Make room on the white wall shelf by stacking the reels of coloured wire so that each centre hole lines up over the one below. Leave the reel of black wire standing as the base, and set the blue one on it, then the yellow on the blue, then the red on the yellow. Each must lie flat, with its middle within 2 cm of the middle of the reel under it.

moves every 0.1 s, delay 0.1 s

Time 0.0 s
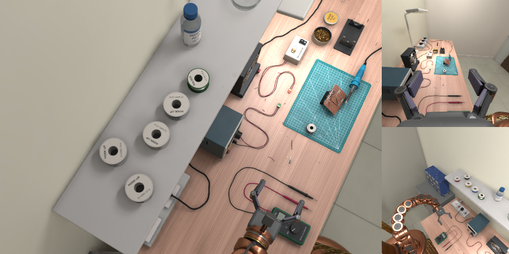C572 R558756288553519583585487449096e562729193

hold
R500498500
R500494500e500494500
R500488500e500488500
R500483500e500482500
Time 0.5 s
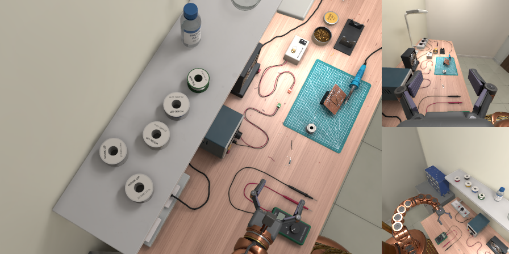C572 R558753288553519583585487449096e562726193

R500478500e501479500
R500475501e501477500
R500476501e501477500
R500478500e500478500
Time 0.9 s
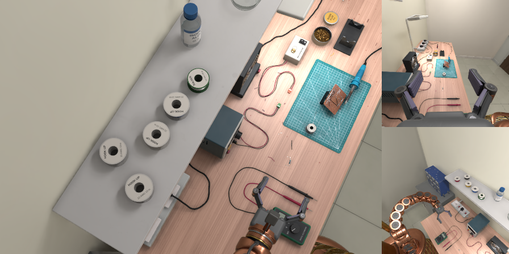C572 R558743288553519583585487449096e563717193

R500479500e500480499
R500479500e500480500
R500481500e500481500
R500482500e500482500
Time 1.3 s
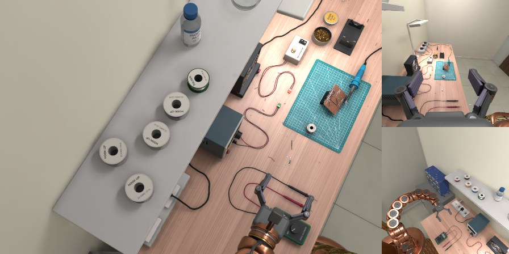C572 R558734288553519583585487449096e563708193

R500482500e500482500
R500482500e500482500
R500481500e500481500
R500482500e499481500
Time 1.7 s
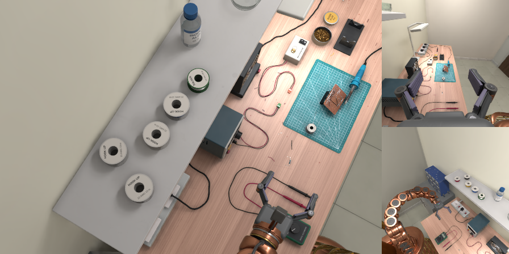C572 R558726288553519583585487449096e563700193

R500481500e499480500
R500480500e500480500
R500480501e500480500
R500479501e500480500
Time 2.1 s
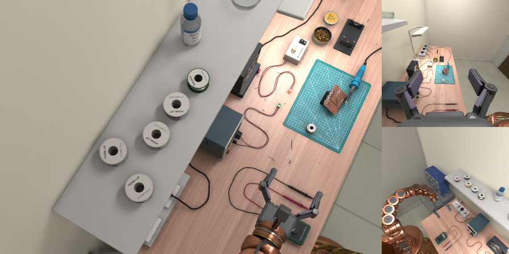C572 R558717288553519583585487449096e563691193

R500480500e500480500
R500484500e499483499
R500490500e498487499
hold
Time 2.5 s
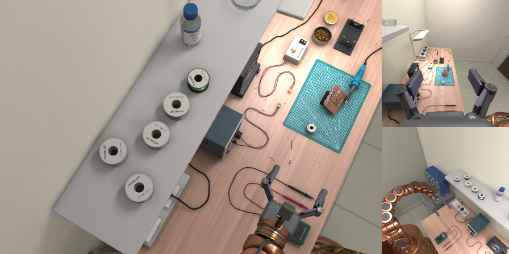C572 R558711288553519583585487449096e562684193

hold
hold
hold
hold
R495498500499497500500
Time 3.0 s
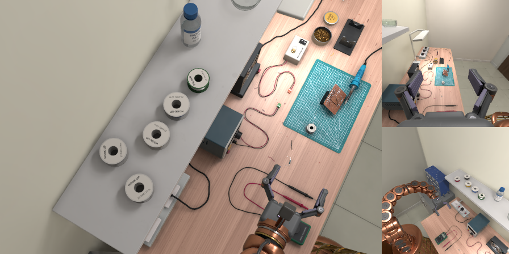C572 R558710288553519583585487449096e562684193

R489495500499493501500
R482492499498488501500
R477490499497485501500
R474490499496483501500
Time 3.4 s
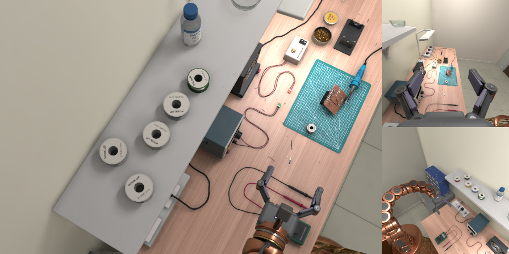C572 R552708288542522588591486461096e566681190

R473490499496482502500
R473489498497482502500
R473488498497482502500
R472488498497482502500
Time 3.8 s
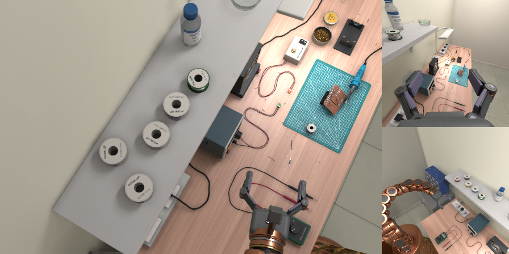C572 R540704287518527595598487485096e573675189

R472489498496482502500
R472489498496481501500
R472489498497481501500
R472489498497481502500
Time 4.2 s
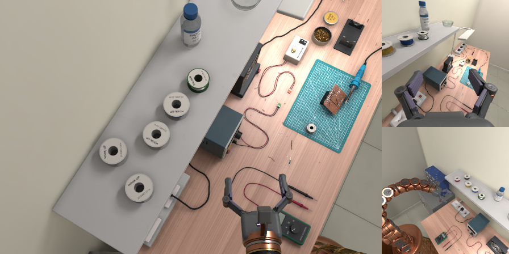C572 R528699287493533594599489511096e580668191

R471488497497481503500
R473488497497482502500
R472488497496482502500
R472488497496481502500
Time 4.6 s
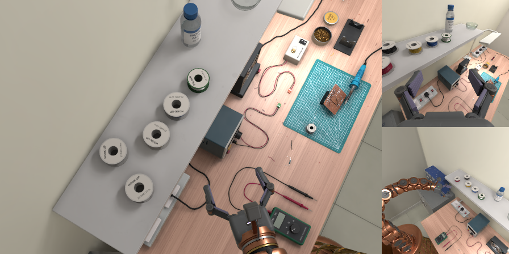C572 R516694285469537588593492537096e586662198

R473488497497481502500
R473488497497482502500
R474489497497483502500
R480492498497486502500
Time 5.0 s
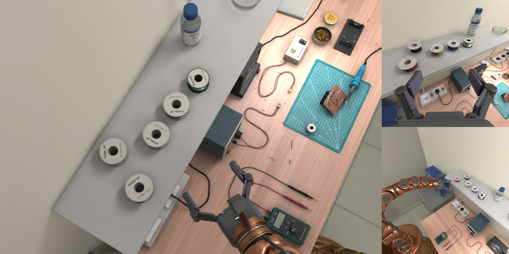C572 R505689284446540574580497560096e591656211

R485494499498489502500
R490495499499493501500
R495497499500496501500
R498498500500498501500
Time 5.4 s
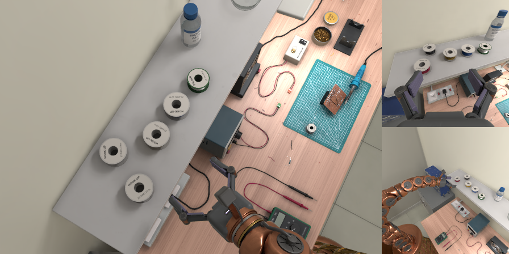C572 R499687283436541565571499570096e593655218

hold
hold
hold
R499501505499503499475
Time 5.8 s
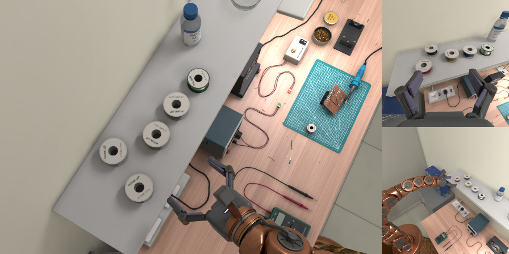C572 R498687284435541565571500571096e594655218

R498501511498506499500
R496502518497510499500
R495503523496514498500
R494505526495516497500
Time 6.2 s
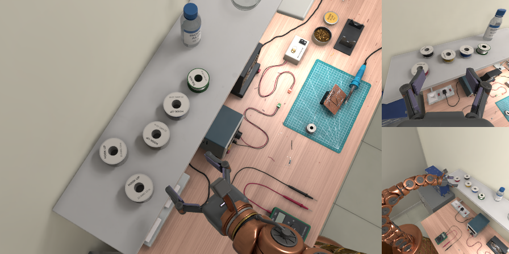C572 R498687289444544570578501562079e586655220

R494502526495516498500
R495504526495516498500
R494504527496516498500
R494503527496517498500
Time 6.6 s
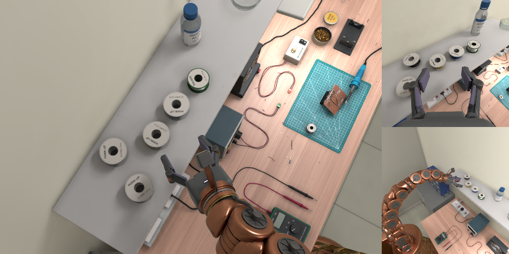C572 R495688300462552577590503543071e571658227

R494503527496517497500
R495503524496515498500
R495503521497513498500
R496502518497511498500
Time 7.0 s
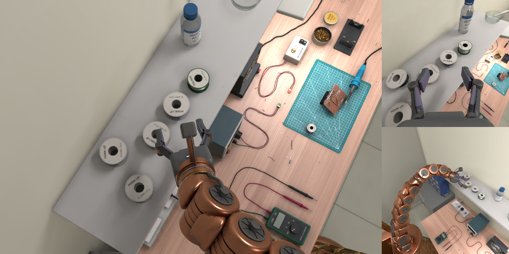C572 R493689311482558579598502521071e554666235

R496502516498509499500
R499502512499507499500
R500502507499505499500
R499500503
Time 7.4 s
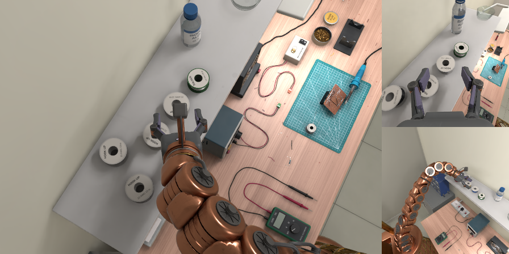C572 R492690317493562578600500509071e543674240

hold
hold
R500500500
hold
R499503503
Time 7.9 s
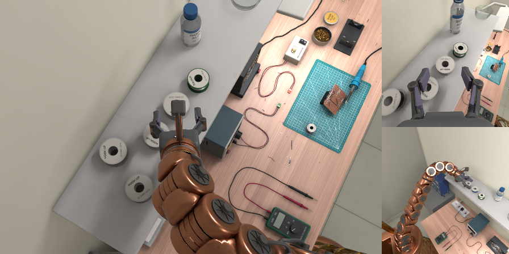C572 R492691317494562578600500508071e542675240

R499509508
R499515514
R499520518500501500500
R498521519
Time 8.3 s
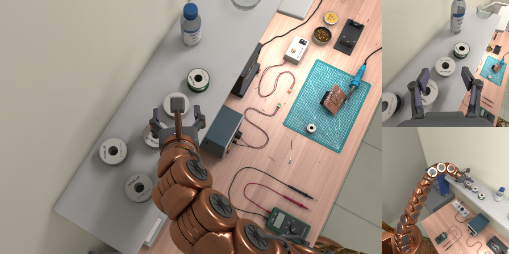C572 R492695322494562578600500508071e542677244

R498517515
R500510510
R500507506
R500504503
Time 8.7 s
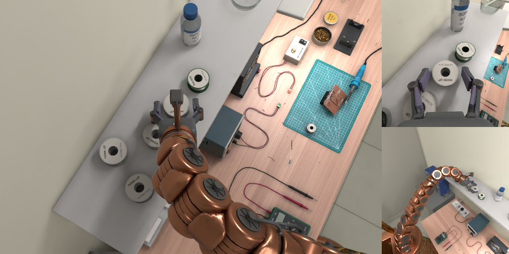C572 R491702327495562579600500507071e542678247

hold
hold
R500499500500500500482
hold
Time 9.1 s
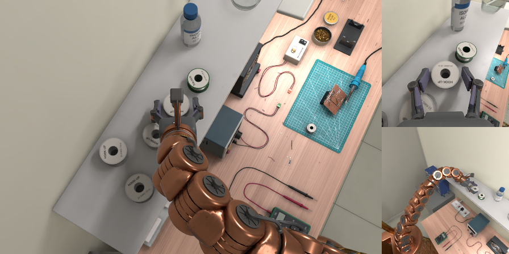C572 R491702328494562579600500507071e542678247

hold
hold
hold
hold
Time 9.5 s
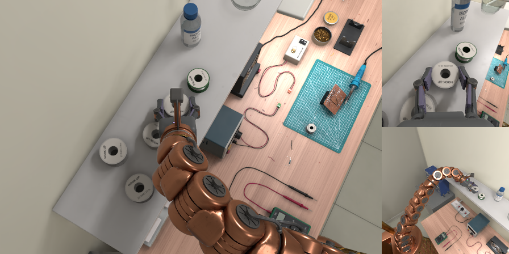C572 R491702328494562579600500507057e542678247

R499499500
R498492499500498500500
R497484497500497500500
R496480496500494500500
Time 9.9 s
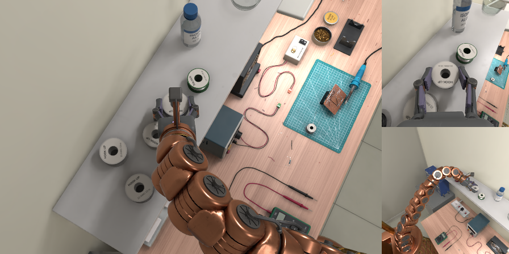C572 R490699327493562578600500510056e542679247

R495482497500491500500
R497486498500491500500
R498491498500492501500
R498495499501494500500
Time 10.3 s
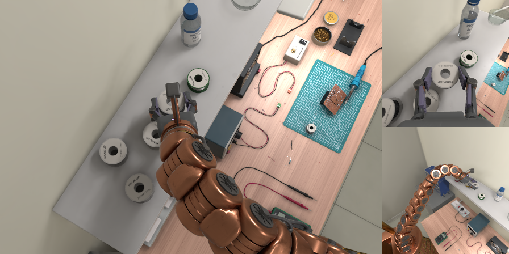C572 R488693326483562577598500522056e545675247

R500497500
R500499500500499500500
hold
hold
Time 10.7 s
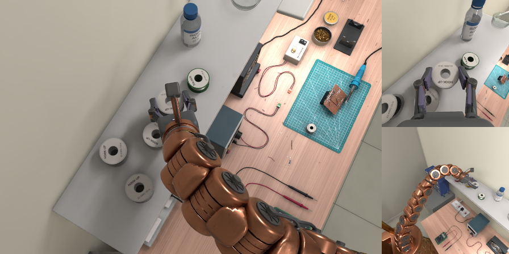C572 R488692326481561577597500525056e547674247

hold
R494499496500496500500
R487498490500492500500
R480497483500488500500
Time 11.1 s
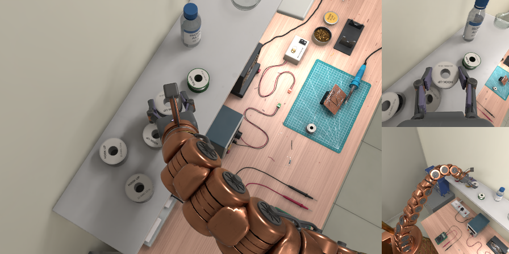C572 R486692324477561575595499530056e547673246

R473497478499484501500
R468498474499482501500
R464499471500482500500
R461501468500484500500
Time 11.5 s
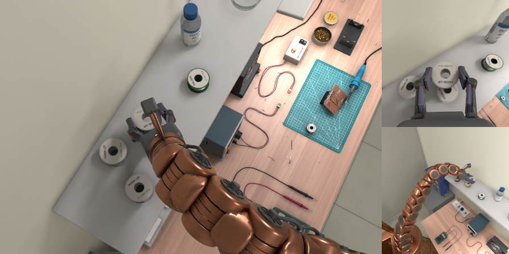C572 R472691313459562567585500552056e547673244

R461504469500486501500e483512491
R469507475500489501500e487509491
R479511482500493500500
R490508492500496500500
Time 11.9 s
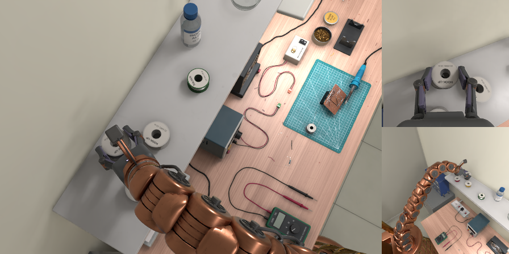C572 R459694302449562560576500565056e541677240

R497507497
hold
hold
hold
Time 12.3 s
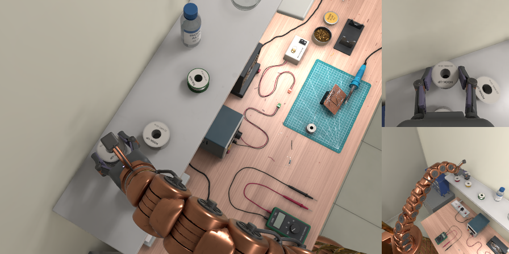C572 R458695301448562559575500566056e542676240

R500502501499500500518
hold
hold
hold
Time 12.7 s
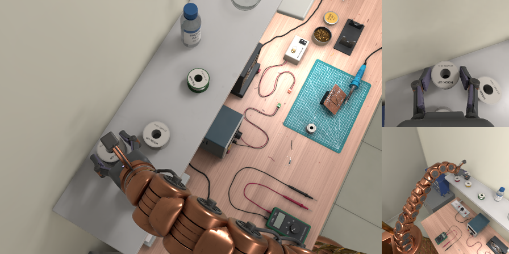C572 R458696301448562558575500567071e542676240

hold
hold
R501500500
R507497494
R515494488
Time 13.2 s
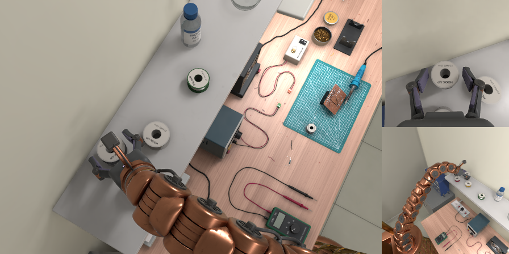C572 R459695301448562558575500566075e543675240

R526493486501501500500
R533493489501501501500
R540496496500501501500
R545499505500501501500
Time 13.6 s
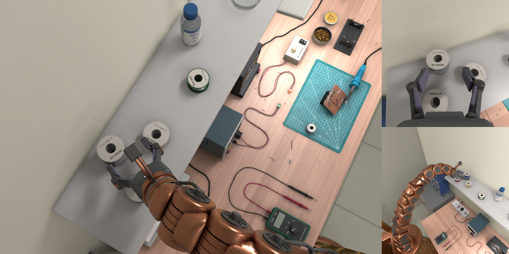C572 R472693296448560560576501565075e560664235

R542501511501502500500
R534501511
R521501508500501500500
R514501505
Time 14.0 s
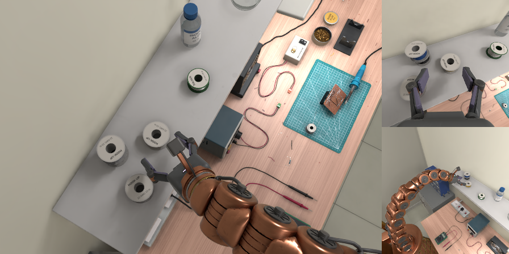C572 R487694300448559562577500564075e573659235

R507501502
hold
hold
hold
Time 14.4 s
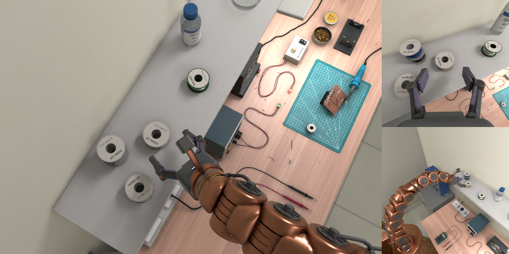C572 R489694301449559562577500564075e575658235

R496504505
R491508511
R487513517
R485516518501500501500
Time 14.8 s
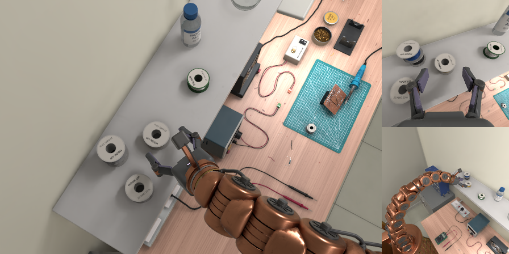C572 R485697305449560562577500564074e571661238

R487515516
R491510511
R494506507
R496505504
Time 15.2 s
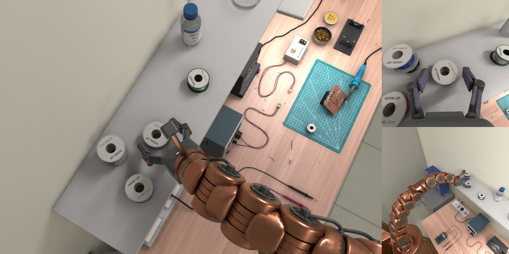C572 R481702310448559562577500564075e566664242

hold
R500500501
hold
hold
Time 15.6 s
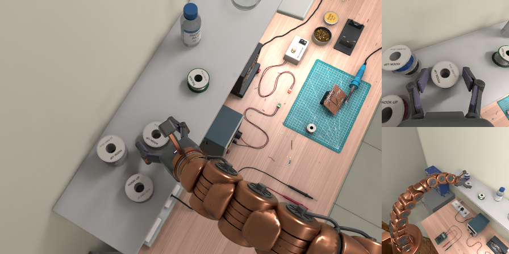C572 R481702311448559562577500564074e566665243

R500500500500500500479
hold
hold
hold
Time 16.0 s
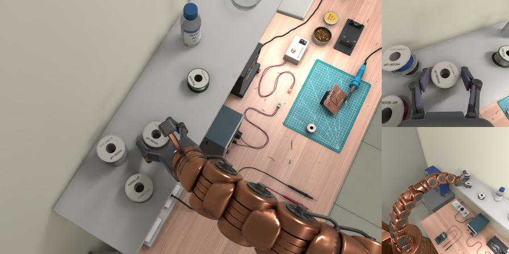C572 R481702311448559562577500564061e566665243

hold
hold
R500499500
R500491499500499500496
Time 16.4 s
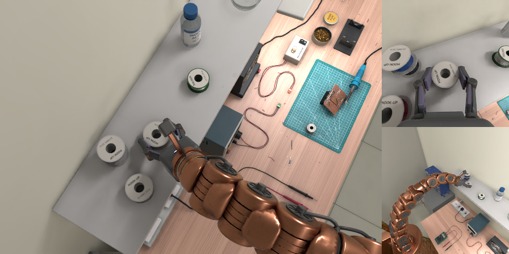C572 R481702311448559562577500564057e566665243

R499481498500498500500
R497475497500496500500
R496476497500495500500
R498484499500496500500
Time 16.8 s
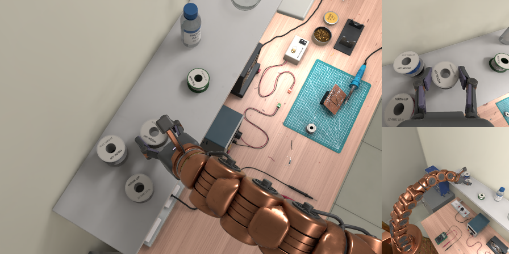C572 R480694310445559559574500568057e566663244

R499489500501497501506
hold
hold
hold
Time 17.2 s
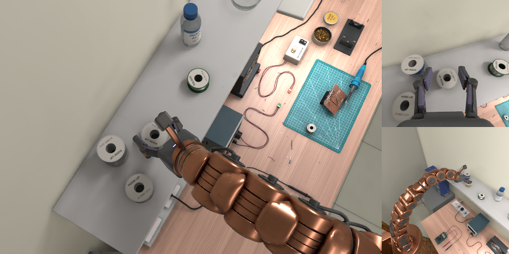C572 R479691310443558558572500570058e567663244

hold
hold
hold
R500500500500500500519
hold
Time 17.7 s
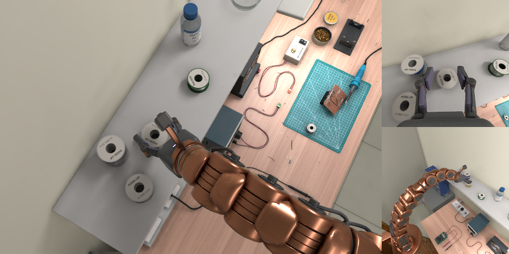C572 R479691310443558558572500570054e567663244

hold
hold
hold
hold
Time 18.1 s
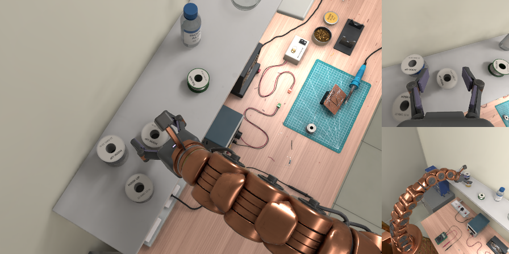C572 R479691310443558558572500570074e567663244

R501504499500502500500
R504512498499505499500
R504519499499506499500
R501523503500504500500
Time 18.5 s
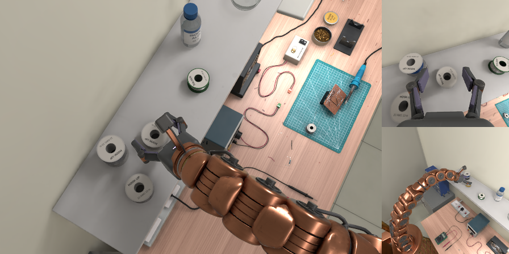C572 R480694309447559560575500566074e566663243

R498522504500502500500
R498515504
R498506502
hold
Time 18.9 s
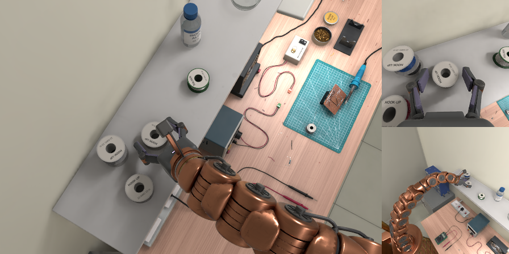C572 R480702311448559562577500564074e565665243

hold
hold
R500500500500500500479
hold
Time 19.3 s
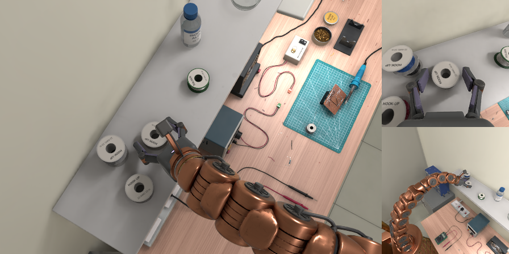C572 R479702311448559562577500564073e565665243

hold
hold
hold
hold
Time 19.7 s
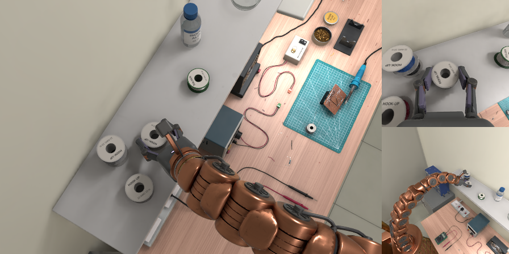C572 R479702311448559562577500564056e565665243

hold
R500500500500500500496
R500494500
R499485499500499500500
R498477498500497500500
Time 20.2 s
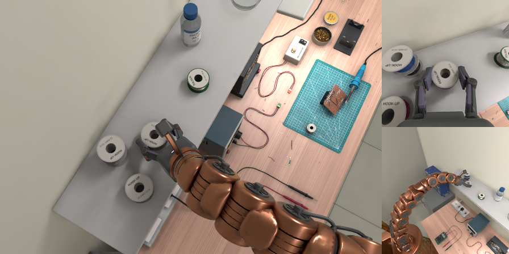C572 R479701311448559562577500564056e565665243

R497475497500495500500
R498480498500495500500
R498486499
R499494499500498500500
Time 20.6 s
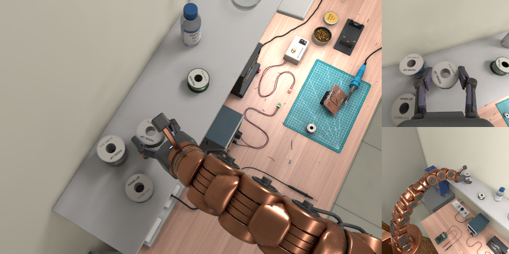C572 R478691310444559558573500569056e565663244

hold
hold
hold
R495494498
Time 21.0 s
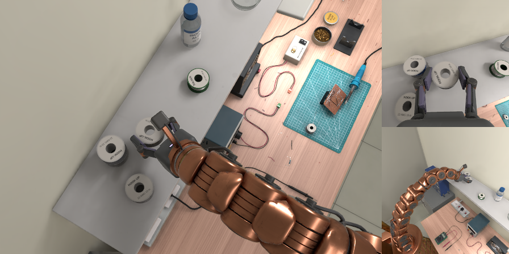C572 R478690309444559557572500570056e565663245

R489488495
R478487491501498500500
R469490488501497500500
R465494486501496501500
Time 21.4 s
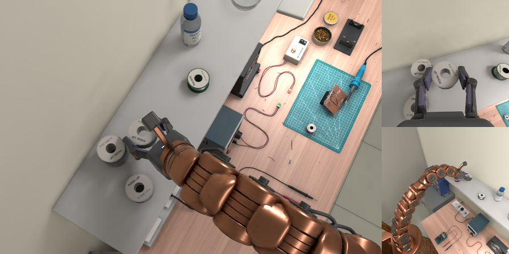C572 R472686307443560556570500571056e555667243

R467501487501496501500
R476505490501496501500
R485508494
R495506498500499500500
